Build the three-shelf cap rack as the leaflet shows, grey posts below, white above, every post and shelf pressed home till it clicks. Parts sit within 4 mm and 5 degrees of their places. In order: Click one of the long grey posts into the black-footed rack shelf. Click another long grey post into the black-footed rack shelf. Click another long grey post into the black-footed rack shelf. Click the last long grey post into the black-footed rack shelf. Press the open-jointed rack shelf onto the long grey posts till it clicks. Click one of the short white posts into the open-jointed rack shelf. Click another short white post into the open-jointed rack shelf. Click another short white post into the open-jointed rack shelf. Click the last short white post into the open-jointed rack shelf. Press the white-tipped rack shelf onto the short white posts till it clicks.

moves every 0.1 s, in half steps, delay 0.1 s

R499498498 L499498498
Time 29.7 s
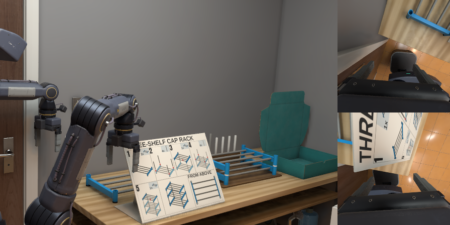C510 R468619643500600500582500442110e452558566 L387620696500600500581500442110e324558650

R499496498 L499496498
R499486498e500488500 L499486498e500488500
R499472498e500472500 L499474498e500472500
R499460498e500460500 L499460498e500460500
R499452498e500458500 L499452498e500458500
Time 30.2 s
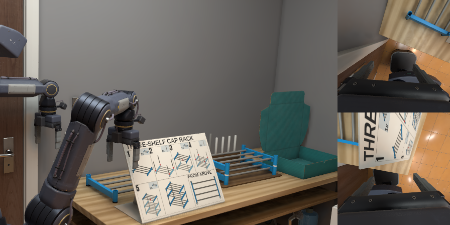C510 R468614643500600500582500442110e452553566 L387615696500600500581500442110e324553650

R499444498e500458500 L499444498e500458500
R499450498e500460500 L499450498e500458500
R499456498e500458500 L499454498e500458500
R499462498e500458500 L499460498e500458500
R499460498e500458500 L499462498e500458500
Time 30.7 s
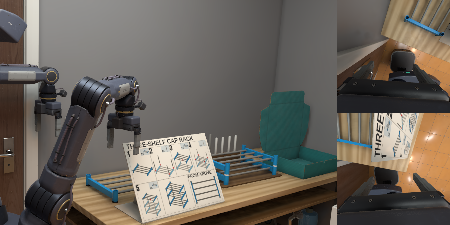C510 R468603643500600500582500442110e452545566 L387603696500600500581500442110e324544650

R499456498e500458500 L499458498e500458500
R497456499e500458500 L499456498e500458500
R497458499e500458500 L499456498e500458500
R499458498e500458500 L499458498e500458500
R498458496e500458500 L499458498e500458500
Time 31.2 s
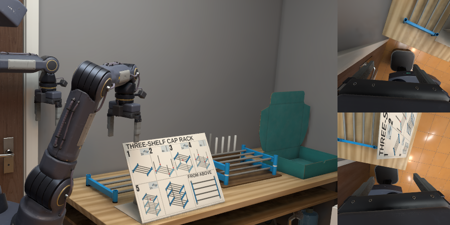C510 R468592643500600500582500442110e452533566 L387592696500600500581500442110e324533650

R498458496e500458500 L499460498e500458500
R499458498e500458500 L499458498e500458500
R499460498e501458502 L498458496e500458500
R499466498e501458502 L498464496e500458500
R499476498e503466501 L499476498e500466500
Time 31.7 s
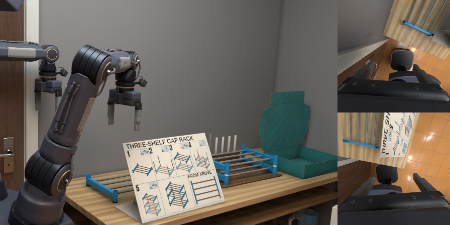C510 R468580643500600500582500442110e452520566 L387581696500600500581500442110e324519650

hold
hold
hold
hold
hold
E498500
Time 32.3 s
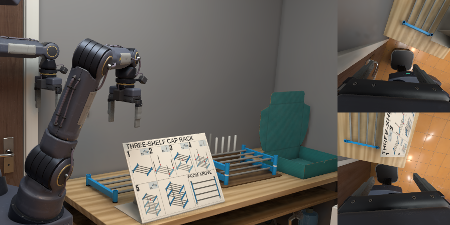C510 R468579643500600500582500442110e452518566 L387580696500600500581500442110e324518650

E483501
E456503
E421506
E389508
E364510
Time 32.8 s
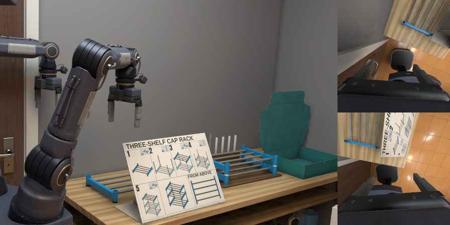C510 R468579643500600500582500442110e452518566 L387580696500600500581500442110e324518650

E349511
E345512
E353511
E374509
E403507
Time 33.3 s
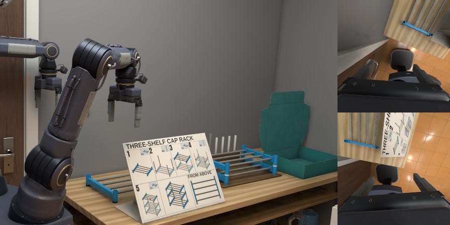C510 R468579643500600500582500442110e452518566 L387580696500600500581500442110e324518650

E439505
hold
hold
hold
hold
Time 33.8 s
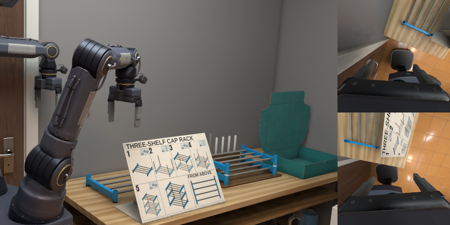C510 R468579643500600500582500442110e452518566 L387580696500600500581500442110e324518650

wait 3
B499498502
B498495506
B496491511
L499498496 B494487515
B492482520
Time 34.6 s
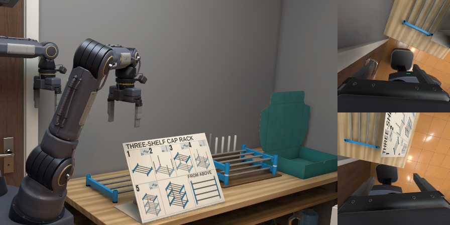C510 R468579643500600500583500444110e455518565 L386580694500600500583500444110e324518645

B491478525
B490474530
B488470535
B487466539
B485462544
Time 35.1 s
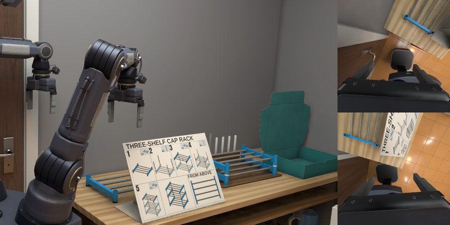C510 R470579641500600500588500453110e465518562 L382580683500600500588500453110e326518626

B484458548
B483455552
B482452556
B480449558
B479445563
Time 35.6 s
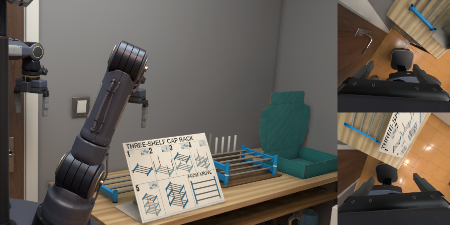C510 R473579638500600500595500470110e484518560 L379580663500600500595500470110e335518596

B479442566
B478440568
B477438571
B476434576
B476432578
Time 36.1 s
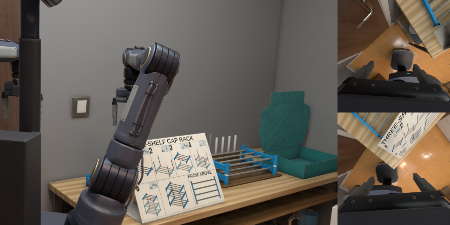C510 R477579635500600500600500495110e508518562 L380580636500600500600500495110e354518559

B475431579
B475430580
B475430580
B475428581
B474426584
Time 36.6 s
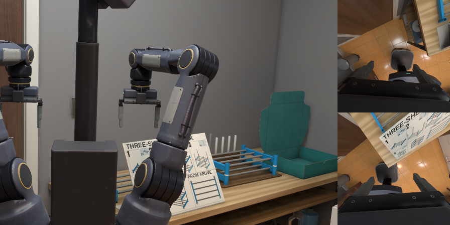C510 R483579632500600500598500521110e528518569 L389580608500600500598500521110e380518531

B474426584
B474426584
B474425585
B474426584
B474428582
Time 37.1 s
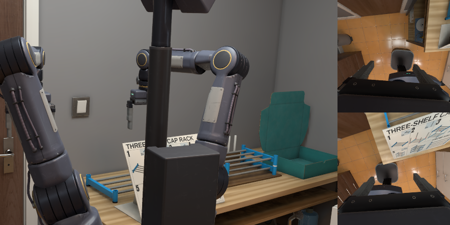C510 R490579632500600500585500552110e557518590 L409580578500600500585500552110e432518500

B475429581
B475428582
B476432578
B476434576
B477435574
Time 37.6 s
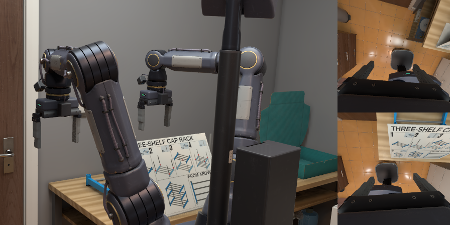C510 R497579634500600500566500575110e572518612 L435580559500600500566500575110e479518491

B477435573
B477438571
B478441568
B480445563
B481448559
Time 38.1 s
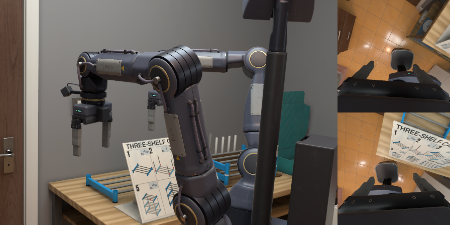C510 R502579637500600500547500588110e579518631 L459580549500600500547500588110e513518493

B481451557
B482454553
B483457550
B485462544
B486466539
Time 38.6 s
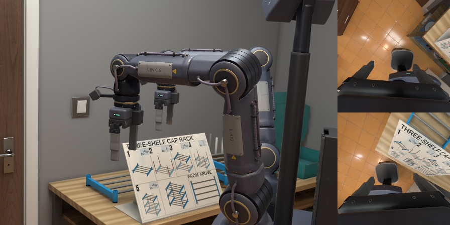C510 R505579641500600500526500596110e582518653 L483580546500600500527500596110e550518503

B487468537
B489473531
B491476527
B492480523
B494485518
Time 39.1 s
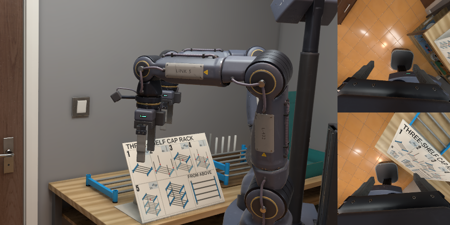C510 R506579643500600500515500599110e582518664 L496580546500600500515500599110e566518511

B495490513
B497494507
hold
hold
hold
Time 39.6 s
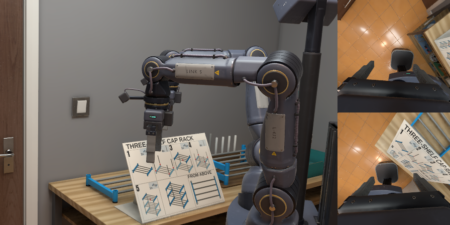C510 R507579643500600500511500599110e581518666 L499580546500600500512500599110e570518513

hold
hold
hold
B498495506
B494482520
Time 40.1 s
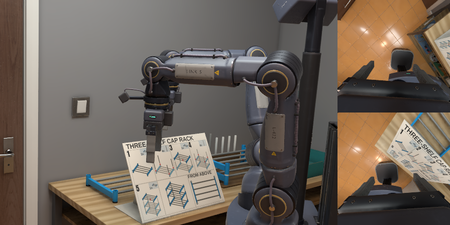C510 R507579643500600500511500599110e582518666 L499580546500600500512500599110e571518514

B490467537
B486454550
B484447557
B484447557
B486453552
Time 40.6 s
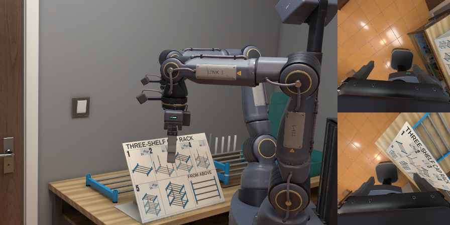C510 R507579648500600500496500600110e577518684 L515580551500600500496500600110e593518531

B490466539
B494480524
hold
hold
hold
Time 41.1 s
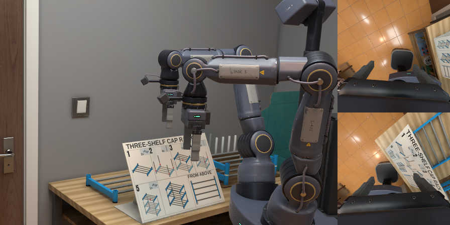C510 R507579650500600500486500599110e573518691 L524580554500600500486500599110e601518540

hold
hold
hold
hold
hold
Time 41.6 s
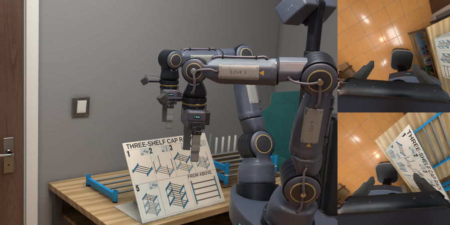C510 R507579650500600500486500599110e573518691 L524580554500600500486500599110e601518540

R498502513502502501460 L497498508502504501500
R491506530502506504460 L492496516502510504500
R482512558503512507460 L483492532506518509500
R475516580504518508500 L475490544509526511500
R467520598506522509460 L468488553511532512500
R465522604506522509460 L466488557510532514500
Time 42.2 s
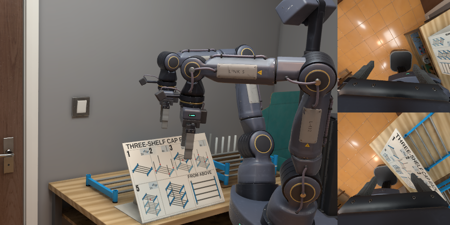C510 R502582663496600503496497600081e576518693 L519578561495600505502495600110e598518541

R466524607505524511460 L466488557510534514500
R467522606507524512472 L468488558511534515500
R470522608507524512500 L468486558511534515500
R473524610507524512500 L468486558511534515500
R479524612507524512500 L468486558511534515500
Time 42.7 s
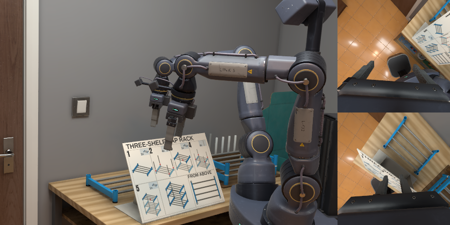C510 R493589691488599509518493598032e576519695 L510575576486597518533488594110e592518542

R487524612509524511500 L468488558513534513500
R494524612508526513500 L468486558511534515500
R500524609507526512500 L469488556511534515500
R510526613508528513500 L469486559511536515500
R517526611508528513500 L469486556511534515500
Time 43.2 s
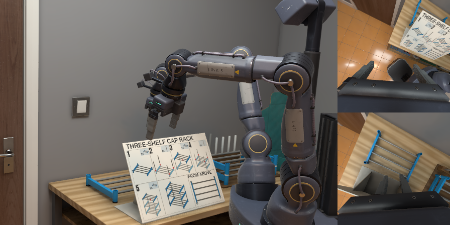C510 R490595718482597518539490592032e576519696 L502573590482593532559485579110e586519543

R524524606508526513500 L470486555511532512500
R533524605507526512500 L470488555513534513500
R539524602507526512500 L471488557511534515500
R548524600508526513500 L471486557511534515500
R554524595508526513500 L472486556511534515500
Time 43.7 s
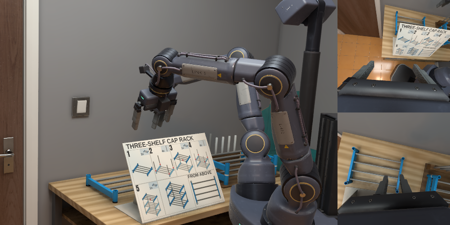C510 R497603749477593530563490577032e576520699 L492569607483586548584487552110e572523546

R561524595508526510500 L472486556511534515500
R566524591508526510500 L472486556511534515500
R571522587507524512500 L472486556513534513500
R575520582507524512500 L475488551511532512500
R578520580508524510500 L478488546509528511500
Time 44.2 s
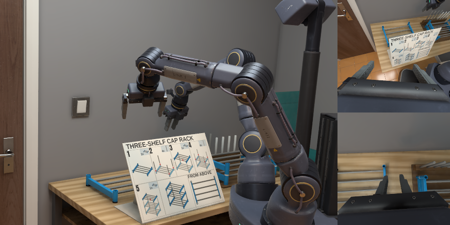C510 R512609772476588540578493562032e577521700 L485566621489580560597494525110e560528550

R581522580506524509500 L484490535508520510500
R582520578506522509500 L490492522505514506500
R577518572506520509500
R571516566506520509500
R552512548504516508500 L502498497
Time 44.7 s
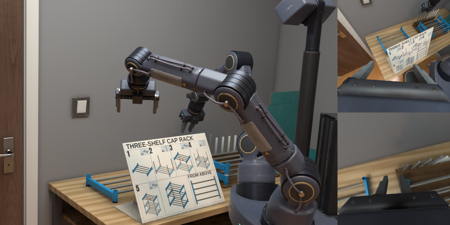C510 R534616794478584550591498542032e575524706 L480564629495576565600500508110e552534554

R533506530504510505500
R517502514
hold
hold
hold
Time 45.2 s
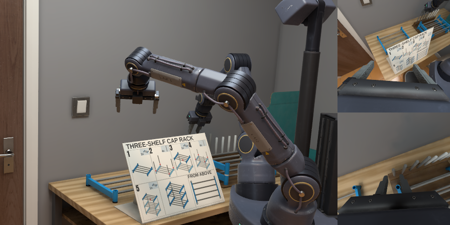C510 R540617800479582553593500537032e575525708 L480564629495576565600500508110e552534554

hold
hold
R503496495 L507496497
R503494495
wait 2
R503498499
R503500499
R501508506
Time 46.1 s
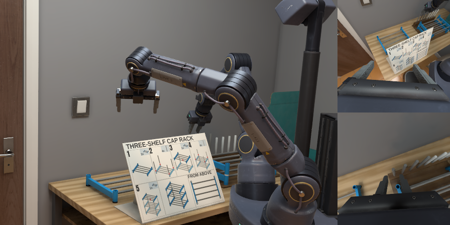C510 R540617800479582553593500537032e575525708 L481564629495576565600500508110e552534554

R497520512
R493538524
R489552534
R487560540
R487558537
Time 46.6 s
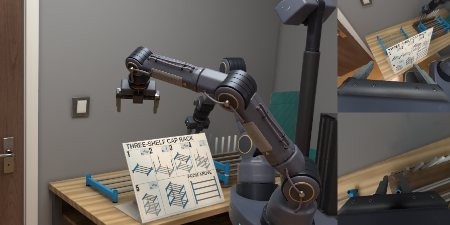C510 R538626806479582553593500537032e571530714 L481564629495576565600500508110e552534554

R490546529
R495532521
R498514511
hold
hold
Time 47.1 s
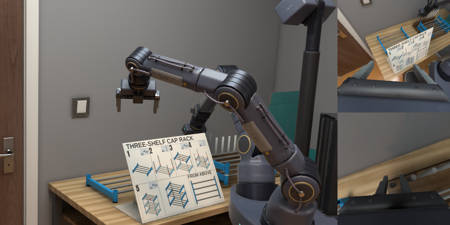C510 R535636813479582553593500536032e567538723 L481564629495576565600500508110e552533554

hold
R501498498500500500468
hold
hold
R504496498
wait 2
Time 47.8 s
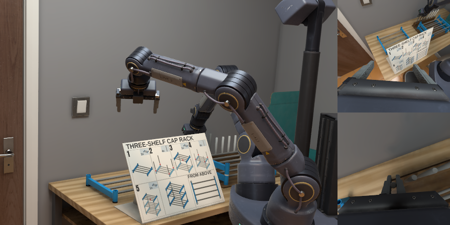C510 R535635812479582553593500537011e567538723 L481564629495576565600500508110e552534554

R503492499
R503480499
R503456499
R504428498
R494412491500498500500
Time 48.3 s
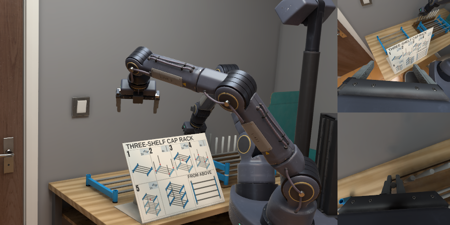C510 R535630813479582553593500537011e569535720 L481564629495576565600500508110e552533554

R473416476500494500500
R446436458500488500500
R424464441500484500500
R414486434500482500500
R409492431500480500500
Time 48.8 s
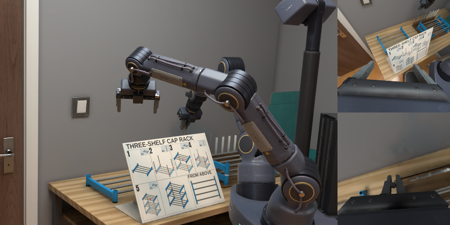C510 R522614803474582551589500545011e568528711 L481564629495576565600500508110e552534554

R411492432500480500500
R410492429500480500500
R412492430500480500500
R409492428499480502500
R408492430499480502500
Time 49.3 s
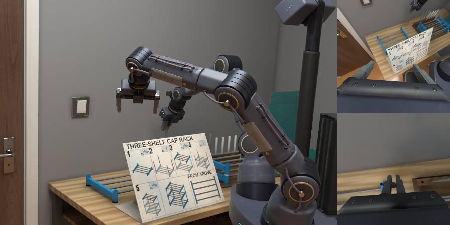C510 R498612785466582546580500560011e564527706 L481564629495576565600500508110e552533554

R409492431500480500500
R412492430500480500500
R410492429501480503500
R412492430501480503500
R410490429500480500500
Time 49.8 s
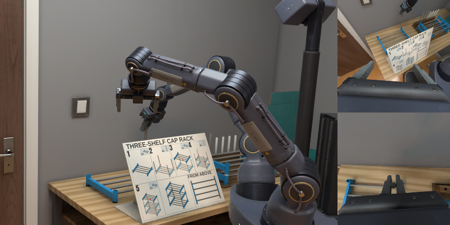C510 R474611768458582539568500574011e556529703 L481564629495576565600500508110e552533554

R410490429500480500500
R410492429500480500500
R412492430500480500500
R411490427502480501500
R413490429501480503500
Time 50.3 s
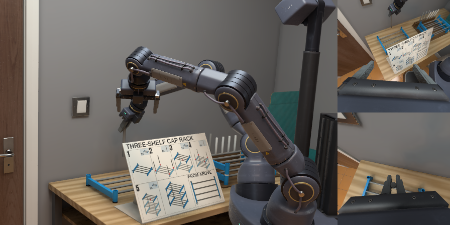C510 R450609750452582531554500584011e544535699 L481564629495576565600500508110e552533554

R411492427499478502500
R412496430500480500500
R412500430500480500500
R424518438502482501500
R445546453501486503500
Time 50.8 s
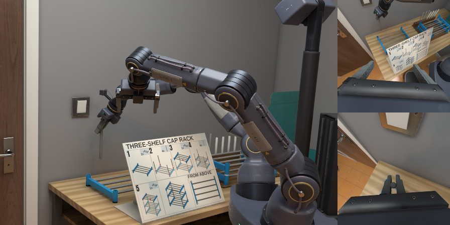C510 R427609732447582521537500593011e530547696 L481564629495576565600500508110e552533554

R467560470499492502500
R487548487 L504498498
R499528497
R506512499
hold
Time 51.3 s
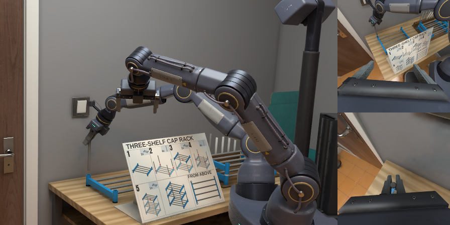C510 R420621727446582518533500595011e526553695 L481564629495576565600500508110e552533554

hold
hold
R499506497
R497516498
R498520499
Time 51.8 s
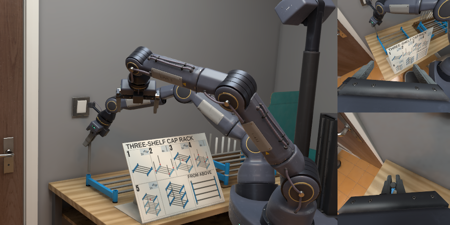C510 R420623726446582518533500595011e525554695 L481564629495576565600500508110e552533554

R501520498
R502522497
R502526497
R501528498
R503530499
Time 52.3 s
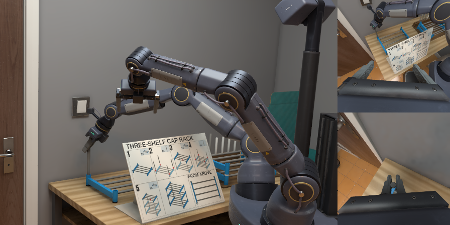C510 R419630727446582518533500594011e523557696 L481564629495576565600500508110e552533554

R504528498
R504534498
R504542498
R503550499
R503550499
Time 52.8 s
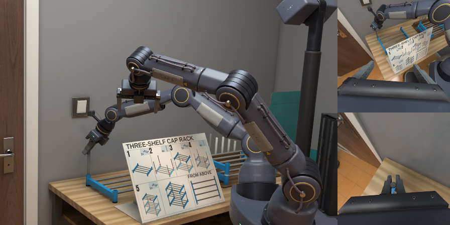C510 R419631726445581519533500594011e523558696 L481564629495575565600500508110e552533554

R503548499
R503540499
R503532499
R503522499
R503516499
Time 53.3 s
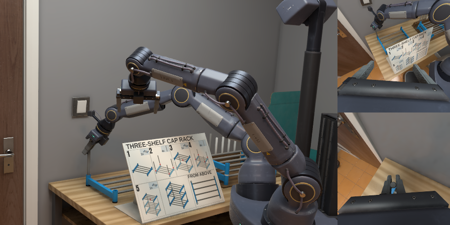C510 R419631726445581519533500594011e523557696 L481564629495576565600500508110e552534554

R503514499
hold
hold
R504514498499500497521
hold
hold
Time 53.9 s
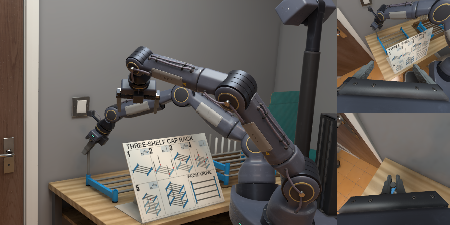C510 R419631727445581519533500594011e523557696 L481564629495576565600500508110e552534554

hold
hold
hold
R505488496
R508478496
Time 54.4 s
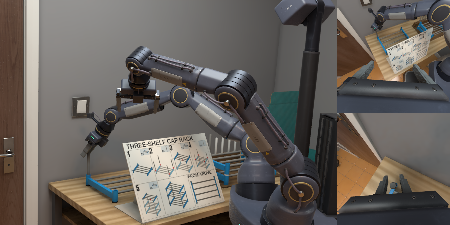C510 R419633726446582518533500594032e523557696 L481564629495576565600500508110e552533554

R513456495
R523430491
R535414495
R551412503502504501500e549438502
R566432521500510500500
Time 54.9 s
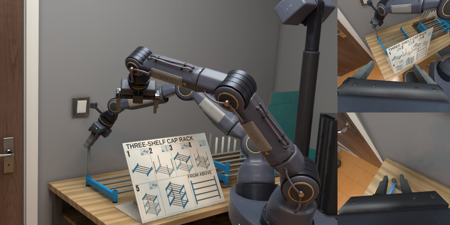C510 R425617726446582519533500594032e532545695 L481564629495576565600500508110e552533554

R580466542500516500500
R590492559500518500500
R594504564500520500500
R594506564500522500500
R594506562501522498500
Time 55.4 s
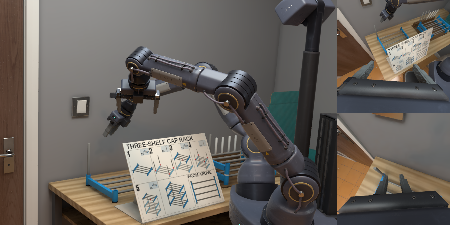C510 R444611737448582526545500589032e544535697 L481564629495576565600500508110e552534554

R595504563501520498500
R592504563500520500500
R594506564500520500500
R595506563498520499500
R595506563500522500500
